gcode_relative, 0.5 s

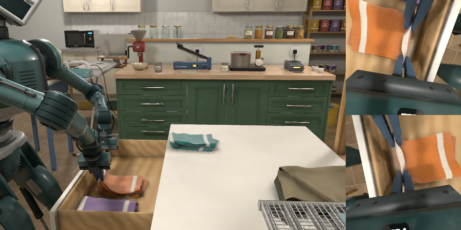R 330 1 739, 2 41 -91, 100 3 3, 7. L 326 89 739, 4 -31 -95, -100 -2 -3, 6. Base. Camera 662 -1088 1312, -4 96 -28, 100 4 0

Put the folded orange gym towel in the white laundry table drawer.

T1 G91 G1 X-0.2 Y0.5 Z-0.1 A0.1 B0.0 C0.0 S17.7
T2 G91 G1 X-0.2 Y-0.3 Z0.4 A-0.1 B0.3 C0.0 S24.3
